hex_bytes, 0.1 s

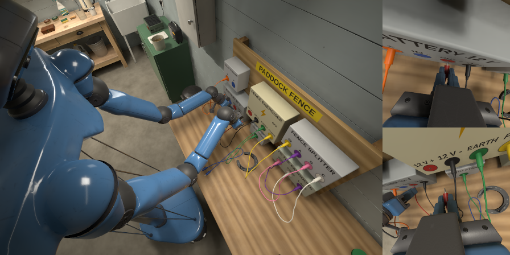R 147 832 559, 39 85 35, 42 17 -89, 11. L 125 939 752, 53 84 8, 41 -17 -89, 11. Base. Camera 1024, -13 83 55, 99 15 0

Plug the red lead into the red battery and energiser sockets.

800800800800800800FEB82C809816800800800FFA800800800
